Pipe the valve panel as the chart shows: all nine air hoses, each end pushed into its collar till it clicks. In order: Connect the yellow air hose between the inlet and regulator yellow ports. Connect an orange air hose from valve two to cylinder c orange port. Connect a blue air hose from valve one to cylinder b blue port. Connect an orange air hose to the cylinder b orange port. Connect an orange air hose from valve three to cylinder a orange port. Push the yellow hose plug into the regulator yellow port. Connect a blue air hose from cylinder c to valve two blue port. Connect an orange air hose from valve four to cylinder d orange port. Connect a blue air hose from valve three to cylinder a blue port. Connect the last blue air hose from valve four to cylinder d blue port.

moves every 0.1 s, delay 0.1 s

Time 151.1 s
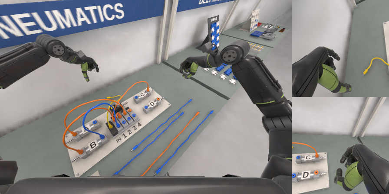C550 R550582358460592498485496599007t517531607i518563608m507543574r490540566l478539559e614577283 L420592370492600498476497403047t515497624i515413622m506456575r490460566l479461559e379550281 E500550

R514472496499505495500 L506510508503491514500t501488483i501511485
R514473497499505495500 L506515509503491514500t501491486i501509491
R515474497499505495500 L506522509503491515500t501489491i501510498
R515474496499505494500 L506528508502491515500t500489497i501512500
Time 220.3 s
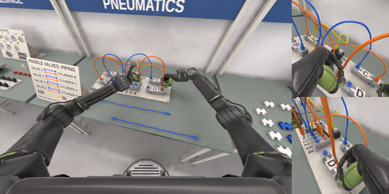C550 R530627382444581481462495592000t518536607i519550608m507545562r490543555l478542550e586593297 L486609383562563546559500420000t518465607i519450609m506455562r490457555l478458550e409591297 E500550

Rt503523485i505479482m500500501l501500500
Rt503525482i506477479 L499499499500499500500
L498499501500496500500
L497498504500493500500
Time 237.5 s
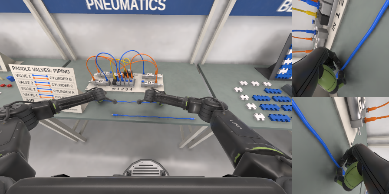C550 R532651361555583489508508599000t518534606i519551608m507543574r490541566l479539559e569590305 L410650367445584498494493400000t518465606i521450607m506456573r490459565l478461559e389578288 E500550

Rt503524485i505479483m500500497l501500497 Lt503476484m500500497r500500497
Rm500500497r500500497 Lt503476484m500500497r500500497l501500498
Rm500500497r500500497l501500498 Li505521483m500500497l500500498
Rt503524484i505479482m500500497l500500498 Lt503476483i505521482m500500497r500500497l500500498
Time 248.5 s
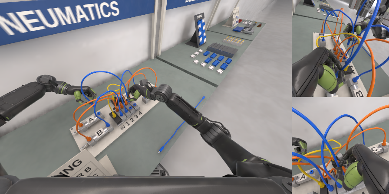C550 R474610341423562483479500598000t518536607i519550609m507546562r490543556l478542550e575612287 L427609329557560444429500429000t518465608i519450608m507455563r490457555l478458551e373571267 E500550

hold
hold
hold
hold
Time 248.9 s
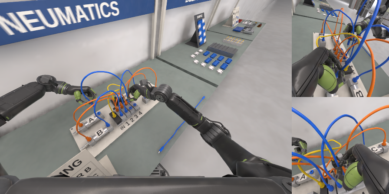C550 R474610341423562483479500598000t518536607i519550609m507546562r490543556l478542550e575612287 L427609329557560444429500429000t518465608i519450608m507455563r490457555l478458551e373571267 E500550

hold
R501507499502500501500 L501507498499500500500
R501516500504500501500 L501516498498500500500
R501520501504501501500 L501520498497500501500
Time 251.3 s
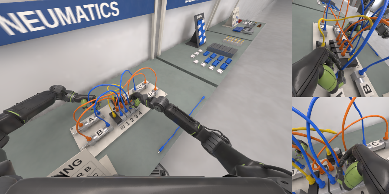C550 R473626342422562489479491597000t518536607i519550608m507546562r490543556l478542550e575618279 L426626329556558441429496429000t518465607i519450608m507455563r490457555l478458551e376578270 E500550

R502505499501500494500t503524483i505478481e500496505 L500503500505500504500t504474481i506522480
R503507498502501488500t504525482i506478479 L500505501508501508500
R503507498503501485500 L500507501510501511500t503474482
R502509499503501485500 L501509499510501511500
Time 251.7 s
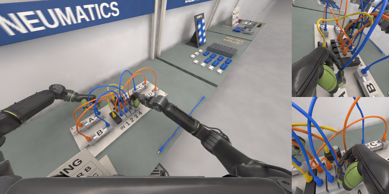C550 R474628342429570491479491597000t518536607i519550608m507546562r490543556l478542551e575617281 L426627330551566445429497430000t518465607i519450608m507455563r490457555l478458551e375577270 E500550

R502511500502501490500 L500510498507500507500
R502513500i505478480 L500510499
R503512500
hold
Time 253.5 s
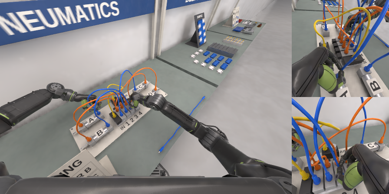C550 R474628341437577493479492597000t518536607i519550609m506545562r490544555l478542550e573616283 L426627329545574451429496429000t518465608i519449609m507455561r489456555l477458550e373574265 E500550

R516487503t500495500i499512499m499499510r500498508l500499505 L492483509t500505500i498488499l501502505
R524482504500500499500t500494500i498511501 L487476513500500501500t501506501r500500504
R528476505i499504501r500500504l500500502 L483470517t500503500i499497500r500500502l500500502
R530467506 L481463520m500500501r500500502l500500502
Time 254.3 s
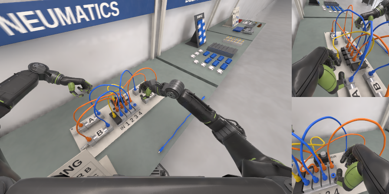C550 R493607345438578493479491597008t517531606i518563608m506543574r490540566l478540559e587605287 L414604341545575451430496429007t517469606i518437607m506457574r490459566l478460558e376568274 E500550

R533457501500501494500l501500500e519468514 L500459506504497505500e499482502
R535459500501502491500 L507462502506496508500
R537462498501502488500 L513464498508495510500
R539465497501503486500 L518468495509493511500
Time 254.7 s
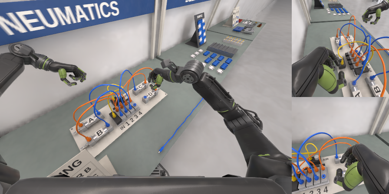C550 R509587346446584496480493598008t517531606i518563608m506543574r490540566l479539559e597588293 L414585345540582459434495425007t518469606i518437607m506457574r490459566l479461559e375559274 E500550

R540469496501503484500 L520471494510492512500
R539472496500503483500 L523474493510492513500
R536476496500503484500 L524477492509493514500
R532480496500502485500 L522481492508493513500
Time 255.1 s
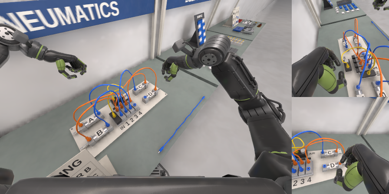C550 R526575345467594498484496599008t517531606i518563608m506543574r490540566l479539559e602575296 L422574344527593475444495417007t518469606i518437607m506457574r490459566l479461559e372554269 E500550

R528484496500502487500 L520485492507494511500
R522488496500501489500 L516489493505495509500
R516491497501501492500 L513492495503497507500
R509494498 L508495497502499504500
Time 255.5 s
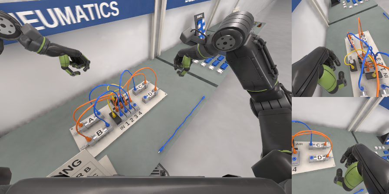C550 R536569344483598499486499599008t517531606i518563608m506543574r490540566l479539559e603569296 L428569342515598485451494413007t518469606i518437607m506457574r490459566l479461559e372552269 E500550

R503498498500500498500
R501499499
R500499499
hold
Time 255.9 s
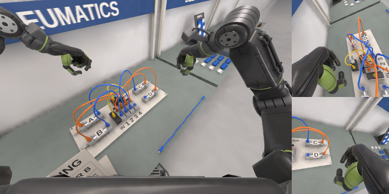C550 R538568344487599499486499599008t517531606i518563608m506543574r490540566l479539559e604567296 L430568341512598487453494412007t518469606i518437607m506457574r490459566l479461559e373551270 E500550

hold
hold
R500500498
hold
hold
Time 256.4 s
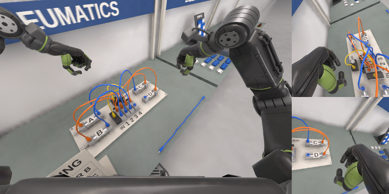C550 R538568343487599499486499599008t517531606i518563608m506543574r490540566l479539559e604567296 L429568341512598487452494412007t518469606i518437607m506457574r490459566l479461559e373551270 E500550

hold
B500498501
R501499499 B498493505
B496486511
B494479517
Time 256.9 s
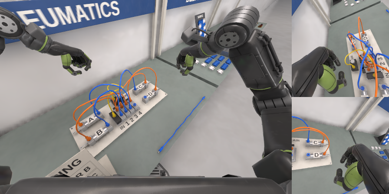C550 R539568343487599499486499599008t517531606i518563608m506543574r490540566l479539559e605567295 L430568341512598486452494412007t518469606i518437607m506457574r490459566l479461559e374551270 E500550

B493472522
B491464527
B489458532
B488452537
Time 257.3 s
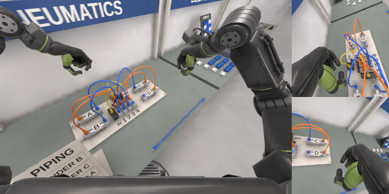C550 R539568343487599499486499599008t517531606i518563608m506543574r490540566l479539559e605567296 L430568341512598487452494412007t518469606i518437607m506457574r490459566l479461559e373551270 E500550

B487447540
B486443544
B485439547
B485436550
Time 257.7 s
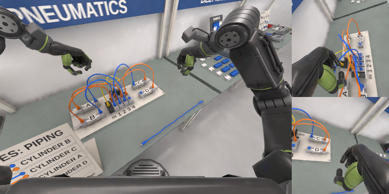C550 R539568343487599499486499599008t517531606i518563608m506543574r490540566l479539559e603567295 L430568341512598487452494412007t518469606i518437607m506457574r490459566l479461559e371551274 E500550

B484433551
B484432552
L501499499 B484430553
B484431553
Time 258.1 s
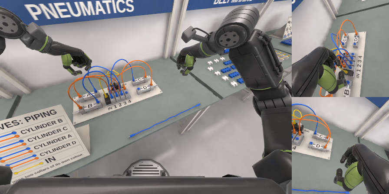C550 R538568344487599499486499599008t517531606i518563608m506543574r490540566l479539559e604567297 L430568342512598487452494412007t518469606i518437607m506457574r490459566l479461559e373551271 E500550

B484432552
B485434551
B486436549
B486440546
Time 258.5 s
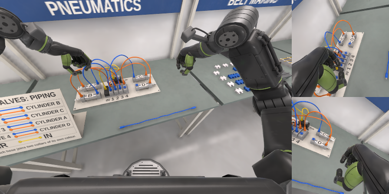C550 R538568344487599499486499599008t517531606i518563608m506543574r490540566l479539559e601567296 L429568342512598487452494412007t518469606i518437607m506457574r490459566l479461559e370551274 E500550

B486444543
B487449539
B489455535
B490461530
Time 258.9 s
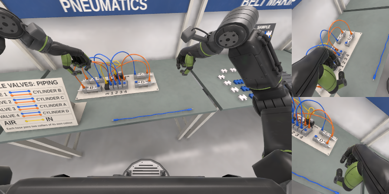C550 R538568344487599499486499599008t517531606i518563608m506543574r490540566l479539559e603567297 L429568342512598487452494412007t518469606i518437607m506457574r490459566l479461559e372551271 E500550

B491467525
B493474520
B495481515
B497488509
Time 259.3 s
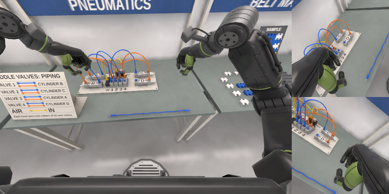C550 R538568344487599499486499599008t517531606i518563608m506543574r490540566l479539559e603567297 L429568341511598487452494412007t518469606i518437607m506457574r490459566l479461559e372551271 E500550

hold
hold
hold
hold
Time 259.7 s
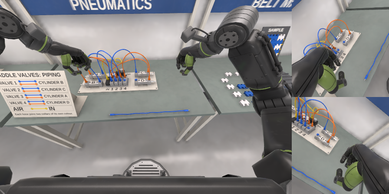C550 R538568344487599499486499599008t517531606i518563608m506543574r490540566l479539559e604567296 L429568341512598487452494412007t518469606i518437607m506457574r490459566l479461559e373551270 E500550

hold
hold
hold
hold
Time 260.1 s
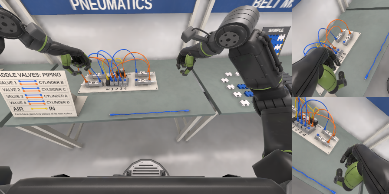C550 R538568343487599499486499599008t517531606i518563608m506543574r490540566l479539559e604567296 L429568341512598487452494412007t518469606i518437607m506457574r490459566l479461559e372551270 E500550

hold
R501500499 L501500499
R506502498500500497500e505495497 L504503497501498503500
R512506498500501493500e511489493 L509507495503497506500
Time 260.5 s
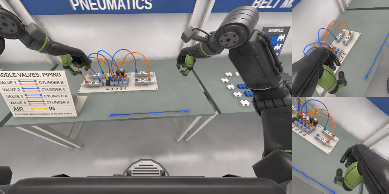C550 R539569343489599499486499599008t517531606i518563608m506543574r490540566l479539559e605566296 L430569341510599487454494412007t518469606i518437607m506457574r490459566l479461559e373551270 E500550

R517512498501501490500 L513512494504495509500
R521518498501501488500 L515517494505494512500
R523525498500501486500 L517525493505493514500
R524530499500501485500 L517530493505492515500
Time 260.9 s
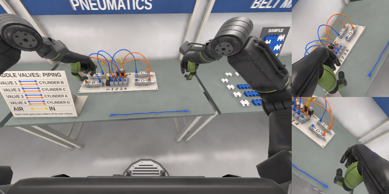C550 R548577343506600500488501599008t517531606i518563608m506543574r490540566l479539559e609565292 L435577339494600494463492408007t518469606i518437607m506457574r490459566l479461559e374552273 E500550

R524536499500501484500 L517535493505491515500
R524539498500501484500 L516538493505491515500
R521543497500500485500 L515543493504491515500
R519547498500499485500 L514546494503491515500
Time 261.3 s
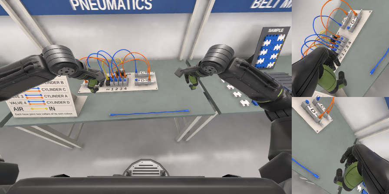C550 R558594343529596499489504599008t517531606i518563608m506543574r490540566l479539559e612570287 L441594337473596498477492403007t518469606i518437607m506457574r490459566l479461559e379555282 E500550

R516550498500498486500 L512549496502491513500e524517529
R514551499501498488500 L510550497502491512500e525518527
R511551499501498490500 L507551497502492511500
R509550498500499492500e499515494 L505550497501493509500
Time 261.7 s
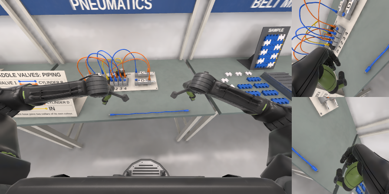C550 R565615343546589500488506599008t517531606i518563608m506543574r490540566l479539559e613577283 L444615336456590496492492401007t518469606i518437607m506457574r490459566l479461559e389563293 E500550

R505546498500499493500e497517495 L503546497500494507500
R503540499501498495500e496519494 L502541498500496505500
R501532498501498497500 L501533499500497503500
R501523498 L500524499500498502500
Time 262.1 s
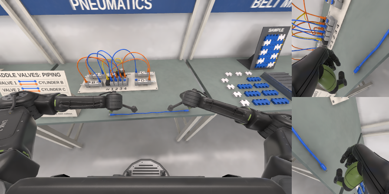C550 R568633342553585501486507599008t517531606i518563608m506543574r490540566l479539559e612584280 L445633335449586492500491400007t518469606i518437607m506457574r490459566l479461559e396573297 E500550

R500512499 L500512499
L500503499
hold
hold
R499499499500500499500
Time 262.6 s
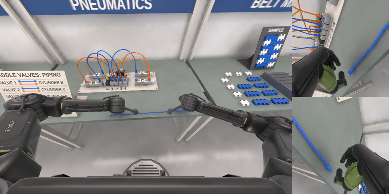C550 R568637343553585502486507599008t517531606i518563608m506543574r490540566l479539559e612586280 L445636335448585492501491400007t518469606i518437607m506457574r490459566l479461559e397575297 E500550

hold
L499499499
R500498499 L498499499
hold
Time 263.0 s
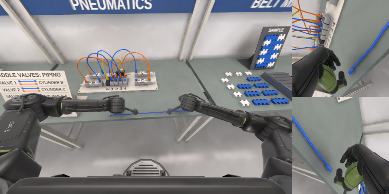C550 R568637342554584501486507599008t517531606i518563608m506543574r490540566l479539559e611586280 L445636335448585492501491400007t518469606i518437607m506457574r490459566l479461559e397575297 E500550

hold
hold
R500507500500501501500 L500507500
R499516500500503501500 L501516500500499500500
R499523499500503500500 L501523500
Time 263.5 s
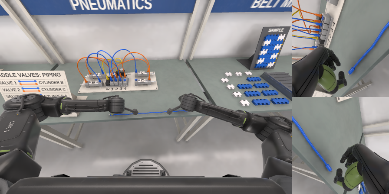C550 R568638343553585501487507599008t517531606i518563608m506543574r490540566l479539559e611586280 L445638336448585492501491400007t518469606i518437607m506457574r490459566l479461559e397575297 E500550

R499526499500503500500 L501525500501499500500
R499523500 L500522499e507509501
R499518499 L500518499
R500509499 L500509499
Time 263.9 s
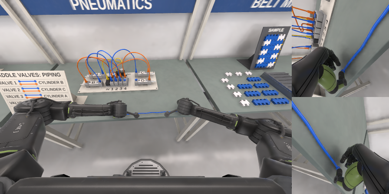C550 R567649343553585499491507599008t517531606i518563608m506543574r490540566l479539559e608592280 L445649336448585491502491400007t518469606i518437607m506457574r490459566l479461559e400581297 E500550

hold
R499500498500500500500 Li500500501
hold
Rt500504501i500496501 Lt500496500i501504501
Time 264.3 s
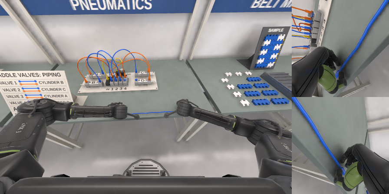C550 R567650343553585499491507599008t517531606i518563607m506543574r490540566l479539559e608592280 L445650336448585492502492400006t518468606i518437608m506457574r490459566l479461559e400581297 E500550

Lt500496500i501505500
Rt500504500i501495500 Lt500496500
Rt500503500i501495500 Li500505500
R500501498i501495500 Li500505500
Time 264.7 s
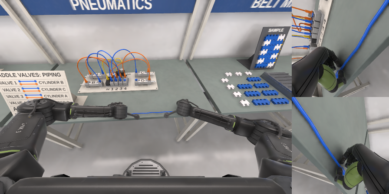C550 R567650343553585499491507599001t518535607i518559608m506543574r490540566l479539559e608592280 L445650336449585492502492400000t518464606i519442608m506457574r490459566l479461559e400581297 E500550

Ri500495500 Lt500499500
Rt500496500i500495500 Lt500503500i501505500
Ri500495500 Li501505500
Lt500503500
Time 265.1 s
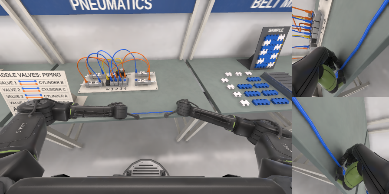C550 R567650343553585499491507599000t517533607i519554608m506543574r490540566l479539559e608592280 L445650336449585492502492400000t518466607i519447608m506457574r490459566l479461559e400581297 E500550

Rt500499500i501496500 Li501505499
Ri501496499 Li500505499
Ri501496499 Lt500490496i501508495m500500499r500500498l500500499
Rt500505498i500496498r500500499 Lt501481490i503515489m500500497r500500497l500500498
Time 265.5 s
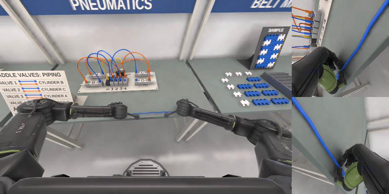C550 R567650343553585499491507599000t518532607i520551608m506543574r490540566l479539559e608592280 L445650336449585492502492400000t518467607i520450608m506457574r490459566l479461559e400581297 E500550

Rt501515493i502489492m500500498r500500497l500500498 Lt503474483i505520482l501500497
Rt502523486i504482485m501500497 Lm500500497r500500497
Rt503524484i505479483r500500497l500500497 Lt503475483m500500497r500500497l501499497
Rm500500497r500500497 Lt503475483i505521482m500500497
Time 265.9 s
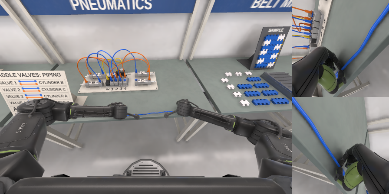C550 R567650343553585499491507599000t518535606i519550607m507544571r490540563l479539557e608592280 L445650336449585492502492400000t518465607i519450608m506457570r491460562l479461556e400581297 E500550

Rt503523485m500500497l501501498 Lm500500497r499500497l500500498
Ri505479483m500500497r500500497l501501498 Lt503474482m500500497r499500497l500500498
R500500498t503524484m500500497r500500497l501501498 Li505522481m500500497l500500498
R500499498i505478482m500500497l500500498 L499499500m500500497r500499497l500499498
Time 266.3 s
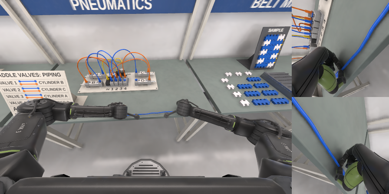C550 R567650343553585499491507599000t518536606i519551607m507544568r491540560l479540554e608592280 L445650336449585492502492400000t518465607i519450608m506457566r490460559l479460553e400581297 E500550

R499495499500500502500m500500497r499501497l500500498 L500495500500500498500
R499488499500501505500m500500497l500500498 L500488500500499495500m500499498l500499499
R498480499500501508500t503523484i505479482 L501480499501499492500t503475483i505521481r500499499l500499499
R496475499499501511500t502520488i504482486m500501497r500501498l500501498e512485497 L503475499501499489500t502479487i504518485m500499498r500499498
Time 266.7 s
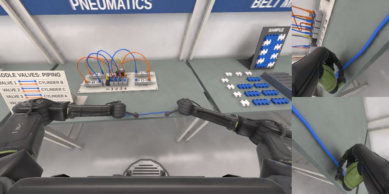C550 R567646343547588498491506599000t518536606i519550608m507544564r490541557l479541552e610590278 L446646336454589492502492400000t518464607i519450608m506456563r490459557l478459551e397579295 E500550

R493472500499501514500t501515492i503485490r500501498 L504472501501498486500t501483490i503515489m500499498l500499499
R491470502499502517500t501513493i503488492 L504471503501498483500t501486492i503513491r500499499
R490471504499502518500m500501499r500501499l500501499 L505471503501498482500r499498499
R488472506499502518500m500501500r500502500l500501500 L505472504502497482500
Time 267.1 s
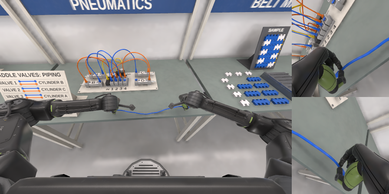C550 R562635344525597497492506600000t518535607i519550608m507545562r490542556l478542550e615584277 L449635337476597492503493400000t518465608i519450609m506455561r490457555l478458550e389574290 E500550

R486473507499503518500 L504474506502497482500m500500501r500499500e483487486
R484474509499503518500m500500501 L503475507502497482500
R482476511500503518500 L503475509502496482500
R480477513500503518500 L503476511502496482500
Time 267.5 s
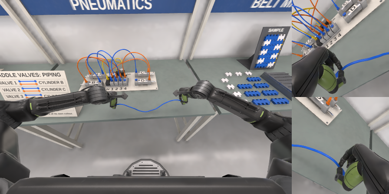C550 R555624348499600495495505600000t518535607i519550608m507545562r490543556l478542551e616582277 L451624341503600495506495400000t518465608i519450609m506455562r490456555l478458550e382570284 E500550

R478477516500504518500 L502478513502495482500
R476478519500505518500 L501479515502495482500
R473479522501505517500 L500480517503494483500
R470481525501505517500e483505518 L499480519504493483500
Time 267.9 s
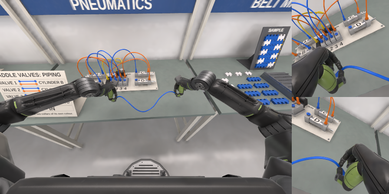C550 R543615357473596497500504600000t518535607i519550608m507545562r490543556l478542551e611584282 L453615348529596500513496401000t518465608i519450609m506455562r490456555l478458550e378568279 E500550

R469482526502506515500e480505520 L498483521503493484500
R471485526502506513500 L498486520503494487500
R475489522501505510500 L498489517503494490500
R481492518501504507500 L498492514502495493500
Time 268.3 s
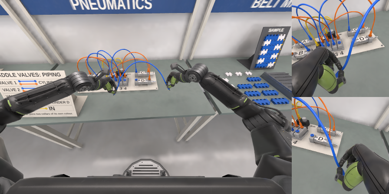C550 R531609368454589501507503600000t518535607i519550608m507545562r490543556l478542551e603586290 L453609356547588507521497402000t518465608i519450609m506455562r490456555l478458550e378568277 E500550

R488494512501503505500 L498494509502497496500
R495497505501501502500 L500497503
hold
hold
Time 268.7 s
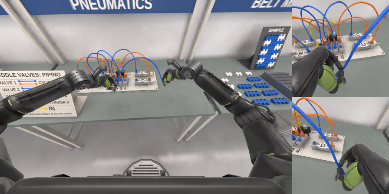C550 R527608371451587503509502600000t518535607i519550608m507545562r490543556l478542551e600586292 L452608359550586510524498403000t518465608i519450609m506455562r490456555l478458550e378569277 E500550

hold
hold
hold
L501499499
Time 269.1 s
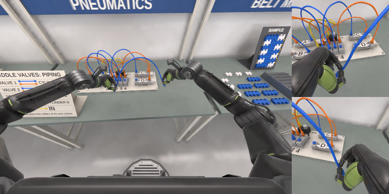C550 R527608371451587503509502600000t518535607i519550608m507545562r490543556l478542551e600587292 L452608359550586510524498403000t518465608i519450609m506455562r490456555l478458550e378569277 E500550

hold
L501499498
hold
hold
